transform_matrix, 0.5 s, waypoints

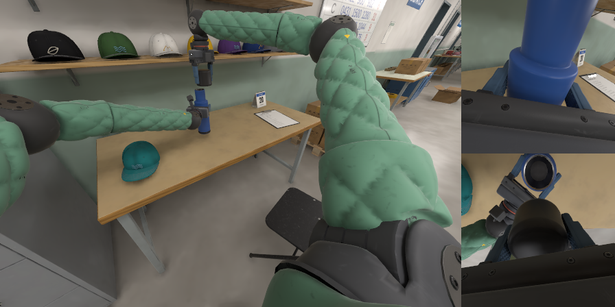R 875 -426 358, 1 0 -100, 21 -98 0, 72. L 955 -441 203, 75 -66 0, -66 -75 0, 72. Camera 136 -58 508, 66 -47 -59, -58 -81 0
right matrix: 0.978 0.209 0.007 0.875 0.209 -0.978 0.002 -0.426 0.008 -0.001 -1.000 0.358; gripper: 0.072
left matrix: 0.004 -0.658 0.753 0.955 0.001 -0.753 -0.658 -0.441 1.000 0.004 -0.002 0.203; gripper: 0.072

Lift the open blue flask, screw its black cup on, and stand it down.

right matrix: 0.978 0.210 0.007 0.875 0.210 -0.978 0.002 -0.426 0.008 -0.001 -1.000 0.358; gripper: 0.063
left matrix: -0.001 -0.740 0.672 0.887 0.004 -0.672 -0.740 -0.439 1.000 0.002 0.003 0.229; gripper: 0.062
